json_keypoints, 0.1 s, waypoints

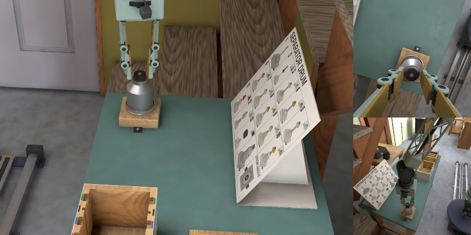R 655 477 160, 0 0 -100, -98 -18 0, 44. Camera 783 -827 971, -1 80 -60, 100 4 3
{"arm": {"points": [655.2, 477.6, 280.5, 686.9, 483.1, 160.5, 624.1, 471.4, 160.4]}}

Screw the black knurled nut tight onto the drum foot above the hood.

{"arm": {"points": [655.7, 477.6, 280.3, 683.5, 493.9, 160.3, 628.7, 460.9, 160.2]}}
